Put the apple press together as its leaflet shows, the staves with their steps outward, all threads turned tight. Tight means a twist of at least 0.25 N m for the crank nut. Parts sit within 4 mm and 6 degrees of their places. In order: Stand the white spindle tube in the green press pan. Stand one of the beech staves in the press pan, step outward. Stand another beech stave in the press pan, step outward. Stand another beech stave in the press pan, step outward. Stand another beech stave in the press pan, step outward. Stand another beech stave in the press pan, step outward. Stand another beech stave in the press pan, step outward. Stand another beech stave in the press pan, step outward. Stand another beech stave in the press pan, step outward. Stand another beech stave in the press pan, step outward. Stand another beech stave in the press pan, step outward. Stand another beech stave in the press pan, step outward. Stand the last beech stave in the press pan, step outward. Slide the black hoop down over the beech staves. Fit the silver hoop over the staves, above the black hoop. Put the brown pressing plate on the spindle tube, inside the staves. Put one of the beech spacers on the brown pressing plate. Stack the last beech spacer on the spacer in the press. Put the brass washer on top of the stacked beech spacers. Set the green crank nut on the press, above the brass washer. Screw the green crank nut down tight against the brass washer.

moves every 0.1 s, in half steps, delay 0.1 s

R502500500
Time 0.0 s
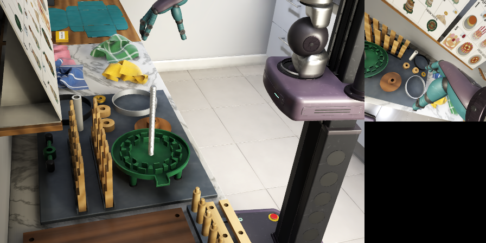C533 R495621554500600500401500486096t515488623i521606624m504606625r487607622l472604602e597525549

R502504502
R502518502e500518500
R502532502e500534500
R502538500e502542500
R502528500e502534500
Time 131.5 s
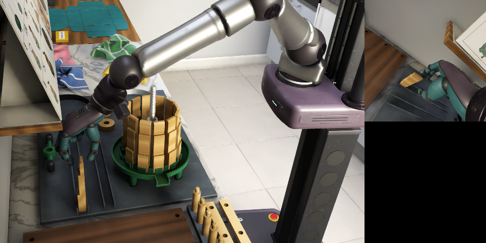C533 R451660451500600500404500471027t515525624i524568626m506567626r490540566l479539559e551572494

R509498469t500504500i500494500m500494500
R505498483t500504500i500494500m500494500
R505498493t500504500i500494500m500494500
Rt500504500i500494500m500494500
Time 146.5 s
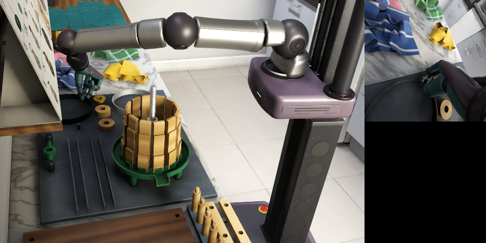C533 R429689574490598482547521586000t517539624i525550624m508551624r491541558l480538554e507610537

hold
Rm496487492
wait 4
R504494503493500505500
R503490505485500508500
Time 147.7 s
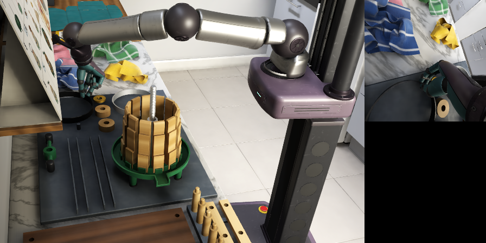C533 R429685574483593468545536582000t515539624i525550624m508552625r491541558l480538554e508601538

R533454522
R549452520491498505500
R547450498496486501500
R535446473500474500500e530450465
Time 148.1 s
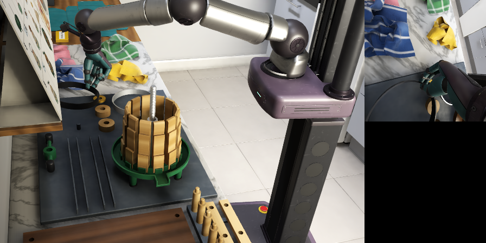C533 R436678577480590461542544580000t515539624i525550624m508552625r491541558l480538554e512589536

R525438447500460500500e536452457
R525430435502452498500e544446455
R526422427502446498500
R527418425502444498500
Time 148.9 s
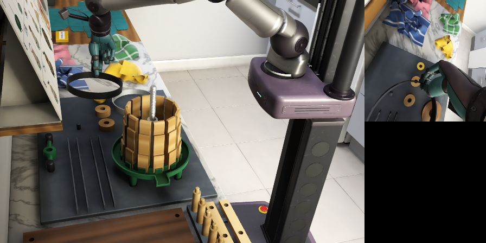C533 R445653553505592460488540591000t515539624i525550624m508552625r491541558l480538554e530568523

R527420423502444500500
R527422423502444500500
R527420423502444500500
R527420423502444500500
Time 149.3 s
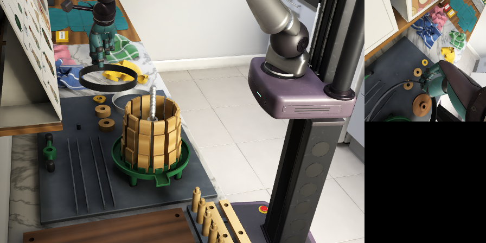C533 R449641541516592465462538584000t515539624i525550624m508552625r491541558l480538554e538561522

R527422423502444500500
R527426423500444502500e549468500
R530436420500444502500e545472499
R532446418500444502500
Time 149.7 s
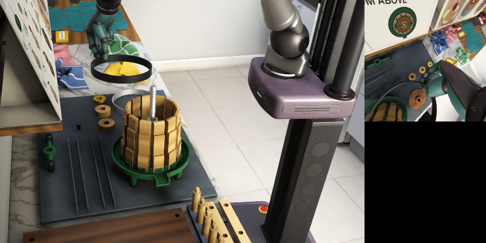C533 R454628528525593474436536567000t515539624i525550624m508552625r491541558l480538554e547554521

R533462412502444502500
R533476410502444502500
R536494407500444502500
R536506405500444502500
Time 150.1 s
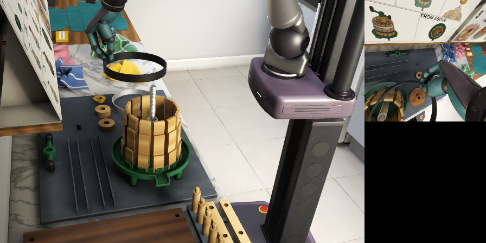C533 R460623511531594486414534539000t515539624i525550624m508552625r491541558l480538554e556549521

R539518401500444500500
R539524401500444502500
R536524407498448502500
R532524420498456502500
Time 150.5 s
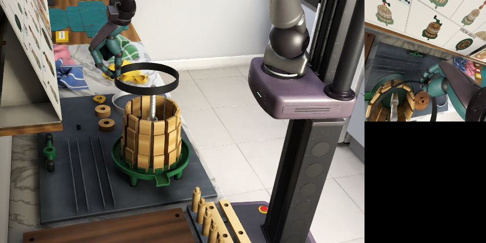C533 R467627494532595498406533509000t515539624i525550624m508552625r491541558l480538554e560548520

R523534449498470500500
R512544476
R505542495
R502532502
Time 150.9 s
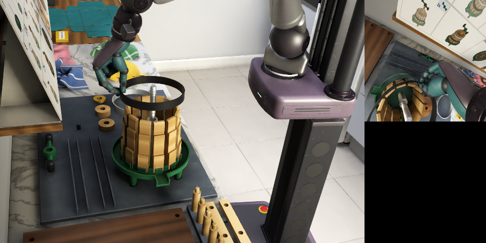C533 R469634487532595501405532496000t515539624i525550624m508552625r491541558l480538554e559550519

R503518505
hold
hold
R502496502
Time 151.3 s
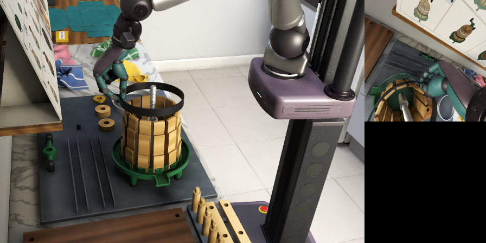C533 R469636487532595501405532496000t515539624i525550624m508552625r491541558l480538554e559550518

hold
hold
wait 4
R501498504506504501500
R501498504510508502500
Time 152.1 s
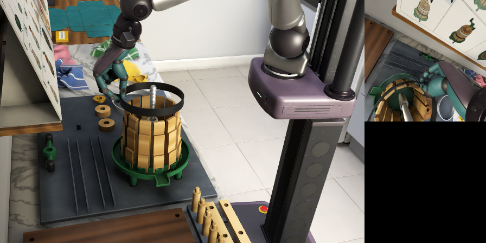C533 R469636487532595501405532496000t515539624i525550624m508552625r491541558l480538554e559550518

R502498502514510502500
R502498502514510502500
R502498502
R501498504504504499500
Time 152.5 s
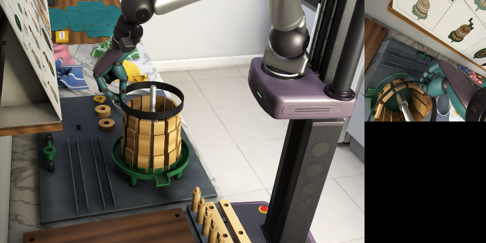C533 R469636487531595507405530504000t515539624i525550624m508552625r491541558l480538554e560552515

hold
hold
hold
R502506502
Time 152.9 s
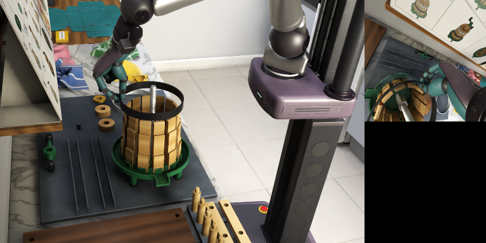C533 R469636488531595507405530505000t515539624i525550624m508552625r491541558l480538554e560552514

R500516500500498498500
R500530502e492512487
R500538502e492514485
R502540502e492514485
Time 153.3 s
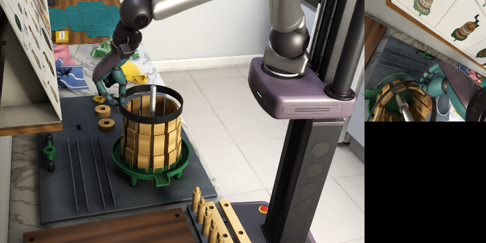C533 R469640487531595508405531504000t515539624i525550624m508552625r491541558l480538554e559553513

R504538501498498500500e492514488
R509528497498492500500e495508495
R511518494498488500500e498502500
R511506496e500500502
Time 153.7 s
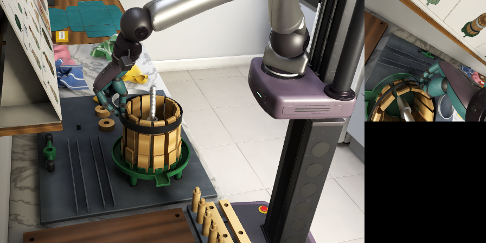C533 R469647487531595508405531501000t515539624i525550624m508552625r491541558l480538554e558555511

R506500501500500498500e500500498
R504498513500514498500e501504494
R500496522500526498500e503504492
hold
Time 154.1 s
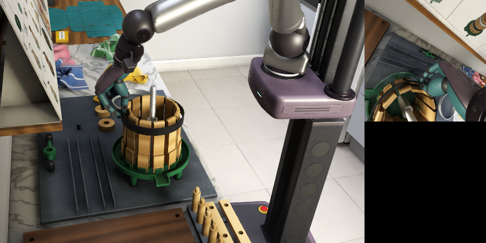C533 R470647488531595506405531506000t515539624i525550624m508552625r491541558l480538554e559555510

R500498510500508498500
R502498500500496498500
R501500494500488498500
R501500494500490500500
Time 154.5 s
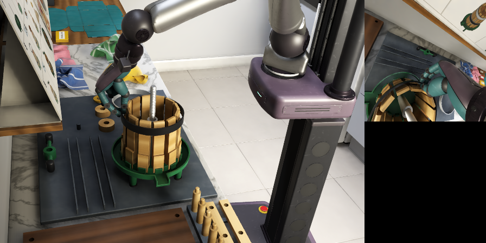C533 R470648488532595506405531508000t515539624i525550624m508552625r491541558l480538554e559555510

R502504498
R502512500
R502516502
R502512502
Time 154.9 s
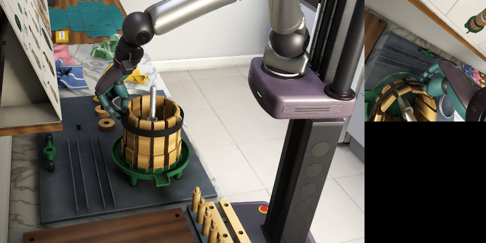C533 R470649487531595507405531505000t515539624i525550624m508552625r491541558l480538554e558555510

hold
hold
hold
R501508504
R503522505500502498500
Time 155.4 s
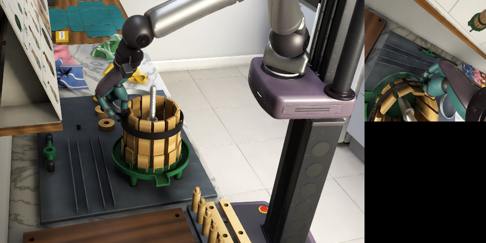C533 R470651487531595507405531505000t515539624i525550624m508552625r491541558l480538554e558556510

R503540507498504498500
R503548507498506500500
R501546506498506500500
R503538507
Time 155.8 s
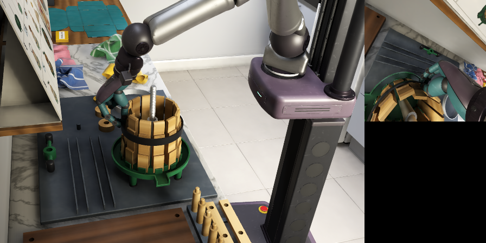C533 R470658488531595506405531507000t515539624i525550624m508552625r491541558l480538554e556559508

R503530505
R503520505500502500500
R502512502
hold
